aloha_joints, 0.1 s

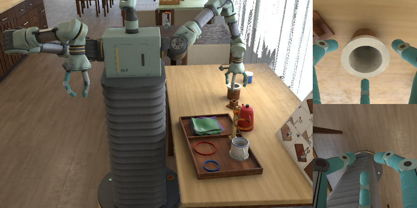R joints 116 45 -85 122 -117 119 -6, 423 -189 340, 25 0 -97, -70 -70 -18, 38, tips 0 -27 147, 23 13 146, -23 13 147. L joints 42 141 -128 113 -54 22 136, -149 581 83, -2 1 -100, -83 -56 1, 100, tips 0 58 147, 50 -29 146, -50 -29 146. Torso joints 361. Base. Camera 1552 88 883, -88 1 -47, 3 100 -2
[0.725, 2.467, -2.234, 1.975, -0.942, 0.378, 2.365, 0.70, 0.000, 0.058, 0.147, 0.050, -0.029, 0.146, -0.050, -0.029, 0.146, 2.019, 0.789, -1.479, 2.131, -2.037, 2.083, -0.113, 0.26, 0.000, -0.027, 0.147, 0.023, 0.013, 0.146, -0.023, 0.013, 0.147, 0.361, 0.000, 0.000, 0.000]

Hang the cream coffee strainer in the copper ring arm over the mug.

[0.723, 2.463, -2.237, 1.976, -0.942, 0.371, 2.369, 0.71, 0.000, 0.058, 0.147, 0.049, -0.028, 0.147, -0.051, -0.029, 0.146, 2.019, 0.789, -1.479, 2.131, -2.037, 2.083, -0.113, 0.27, 0.000, -0.027, 0.147, 0.023, 0.013, 0.147, -0.024, 0.014, 0.147, 0.361, 0.000, 0.000, 0.000]
